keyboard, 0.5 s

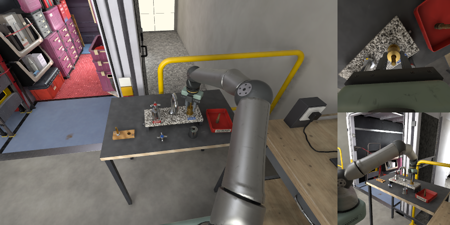R 127 631 692, 0 100 1, 89 0 -46, 34. Base. Head -8 44. Camera 737, 0 70 72, 100 0 0

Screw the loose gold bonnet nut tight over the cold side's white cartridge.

> r1 e63 j1 x34
